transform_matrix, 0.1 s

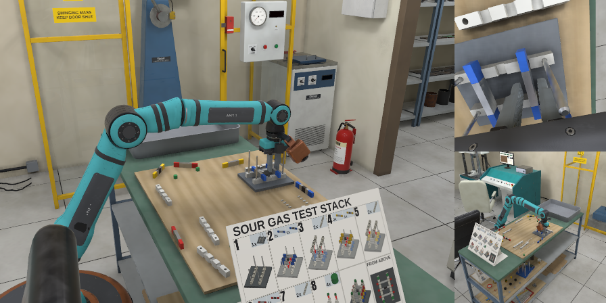R 639 601 61, 0 -1 -100, 66 75 -1, 21. Base. Camera 1065 -829 758, -37 84 -39, 92 40 1
matrix: -0.748 0.663 -0.003 0.639 0.663 0.748 -0.006 0.601 -0.001 -0.006 -1.000 0.061; gripper: 0.021
base: 0.000 0.000 0.000

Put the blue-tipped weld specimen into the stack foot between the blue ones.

matrix: -0.748 0.663 -0.002 0.639 0.663 0.748 -0.004 0.601 -0.002 -0.004 -1.000 0.091
